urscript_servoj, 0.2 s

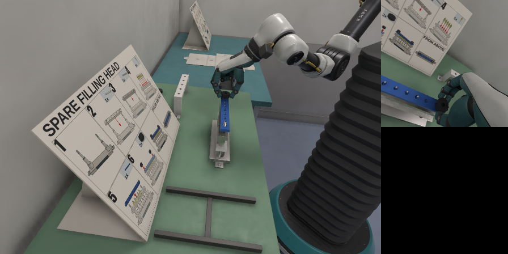R joints 31 3 82 -26 -89 48, 562 -331 134, 1 1 -100, 59 -81 0, 23, tips 14 26 124, 24 64 125, 6 64 125, -10 41 57, -22 41 51. Torso joints 436. Base. Camera 1064 105 470, -52 -62 -59, -79 61 6
servoj([0.5408, 0.0473, 1.4396, -0.4556, -1.5462, 0.8411])
rq_move(195)
set_thumb([0.014, 0.026, 0.124])
set_index([0.024, 0.064, 0.125])
set_middle([0.006, 0.064, 0.125])
set_ring([-0.010, 0.041, 0.057])
set_little([-0.022, 0.041, 0.051])
set_torso([0.436])
set_base([0.000, 0.000, 0.0000])

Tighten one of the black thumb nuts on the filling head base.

servoj([0.6893, -0.0096, 1.1562, -0.6590, -1.7213, 1.3317])
rq_move(235)
set_thumb([0.016, 0.038, 0.121])
set_index([0.022, 0.055, 0.122])
set_middle([0.006, 0.058, 0.123])
set_ring([-0.010, 0.042, 0.056])
set_little([-0.022, 0.042, 0.050])
set_base([0.000, 0.000, 0.0004])
